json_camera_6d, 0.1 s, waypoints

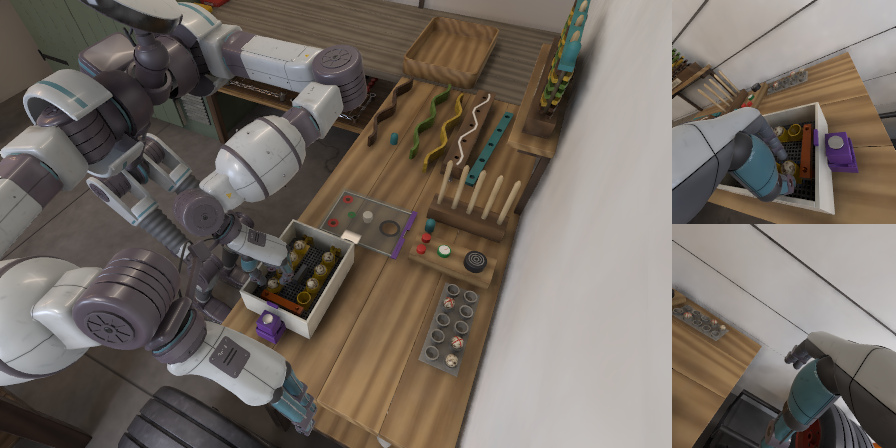R -106 243 573, 1 63 78, 90 34 -28, 119, tips 21 -14 152, 30 130 154, 6 130 155. L -150 129 927, 2 64 77, -100 4 -2, 15, tips 21 -33 153, 23 -83 155, 8 -54 93. Base. Camera 880, -2 -63 -78
{"right": {"position": [-0.106, 0.243, 0.573], "rotation": [0.443, -0.700, 0.560, 0.896, 0.340, -0.284], "gripper": 0.119, "thumb": [0.021, -0.014, 0.152], "index": [0.030, 0.130, 0.154], "middle": [0.006, 0.130, 0.155]}, "left": {"position": [-0.150, 0.129, 0.927], "rotation": [0.043, 0.767, -0.640, -0.999, 0.043, -0.016], "gripper": 0.015, "thumb": [0.021, -0.033, 0.153], "index": [0.023, -0.083, 0.155], "middle": [0.008, -0.054, 0.093]}, "base": [0.000, 0.000, 0.000]}

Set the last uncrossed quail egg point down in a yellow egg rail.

{"right": {"position": [-0.106, 0.243, 0.573], "rotation": [0.444, -0.702, 0.556, 0.896, 0.337, -0.290], "gripper": 0.119, "thumb": [0.021, -0.014, 0.152], "index": [0.030, 0.130, 0.154], "middle": [0.006, 0.130, 0.155]}, "left": {"position": [-0.148, 0.117, 0.910], "rotation": [0.042, 0.762, -0.647, -0.999, 0.042, -0.016], "gripper": 0.017, "thumb": [0.021, -0.031, 0.153], "index": [0.023, -0.085, 0.155], "middle": [0.008, -0.054, 0.093]}, "base": [0.000, 0.000, -0.001]}
